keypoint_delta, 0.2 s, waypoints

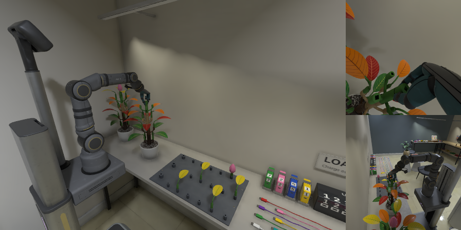R -192 297 1090, 2 100 2, 66 -2 75, 4, tips 12 27 104, 13 50 105, 5 38 52. Base. Camera 715, -1 34 94, 100 2 0

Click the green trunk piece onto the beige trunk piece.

R501516501500499501494500494t506535480i508465477m500500500 B500500500
